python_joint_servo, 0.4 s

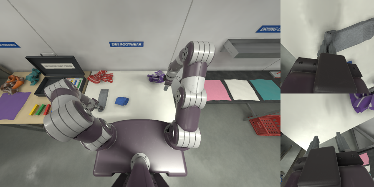R joints 5 50 -12 113 0 28 -75, 470 -226 1013, 1 0 -100, 94 -35 1, 60. L joints 41 9 85 72 89 5 -69, 329 395 897, 24 10 -97, 85 -50 16, 10. Torso joints 829. Base. Head 0 60. Camera 9 0 1688, 50 0 -87, 0 -100 0
right.servo_j([0.092, 0.879, -0.214, 1.973, -0.001, 0.492, -1.309])
right.gripper.move(0.060)
left.servo_j([0.712, 0.149, 1.476, 1.262, 1.553, 0.085, -1.202])
left.gripper.move(0.010)
torso.move(0.829)
base.move(0.000, 0.000, 0.000)
head.move(0.000, 1.048)

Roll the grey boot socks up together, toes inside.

right.servo_j([0.093, 0.878, -0.214, 1.974, 0.000, 0.492, -1.310])
left.servo_j([0.531, 0.450, 0.956, 1.578, 1.709, -0.179, -1.088])
left.gripper.move(0.005)
